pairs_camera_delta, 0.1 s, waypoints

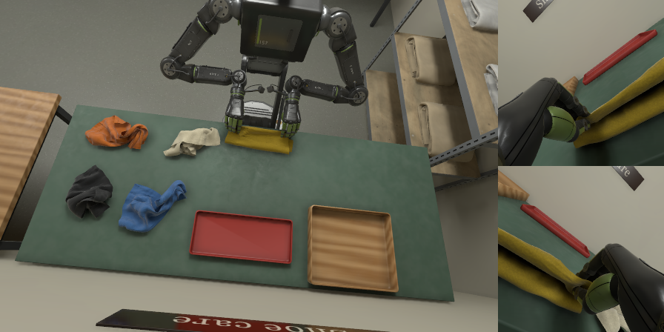R -54 -159 1066, -12 81 58, -2 58 -81, 0, tips 14 36 122, 21 46 124, 3 44 124, -12 47 122, -27 49 109. L 157 -142 1072, -12 81 57, 2 -58 82, 0, tips 14 -38 124, 22 -48 125, 4 -47 125, -12 -47 122, -27 -49 110. Base. Camera 1005, 8 -33 -94

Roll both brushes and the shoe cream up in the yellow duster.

R: position x=+1 y=-7 z=+5 rotation rx=-2.4 ry=+0.1 rz=-0.2 thumb thumb_x=+5 thumb_y=+29 thumb_z=-15 index index_x=-3 index_y=-20 index_z=-11 middle middle_x=+2 middle_y=-8 middle_z=-5 ring ring_x=+0 ring_y=+0 ring_z=+0 little little_x=+0 little_y=+0 little_z=+0 | L: position x=+0 y=-7 z=+5 rotation rx=-2.5 ry=-0.8 rz=-0.5 thumb thumb_x=+6 thumb_y=-39 thumb_z=-22 index index_x=-4 index_y=+22 index_z=-11 middle middle_x=+1 middle_y=+11 middle_z=-6 ring ring_x=+0 ring_y=+0 ring_z=+0 little little_x=+0 little_y=+0 little_z=+0 | base forward=+0 left=+0 turn_left=+0.0
